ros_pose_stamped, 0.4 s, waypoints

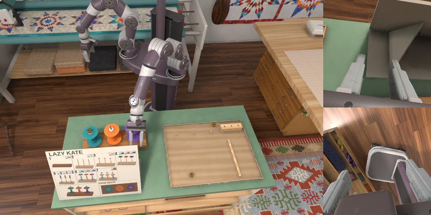R 205 -418 1030, 0 0 -100, -93 -38 0, 94. L 617 249 1034, 62 33 -71, 48 -87 2, 40. Base. Camera 993 588 2021, -53 -28 -80, -50 87 2
right_pose: {position: {x: 0.2049, y: -0.4184, z: 1.0304}, orientation: {x: 0.830, y: -0.558, z: 0.000, w: 0.001}}
right_gripper: {position: 0.0940}
left_pose: {position: {x: 0.6169, y: 0.2490, z: 1.0343}, orientation: {x: -0.894, y: -0.235, z: -0.372, w: 0.087}}
left_gripper: {position: 0.0403}
base: {forward: 0.0000, left: 0.0000, turn_left: 0.000}

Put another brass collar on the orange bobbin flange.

right_pose: {position: {x: 0.2049, y: -0.4182, z: 1.0305}, orientation: {x: 0.830, y: -0.558, z: 0.000, w: 0.002}}
left_pose: {position: {x: 0.5787, y: 0.3968, z: 0.9894}, orientation: {x: -0.873, y: -0.305, z: -0.361, w: 0.122}}
base: {forward: 0.0001, left: 0.0002, turn_left: 0.000}
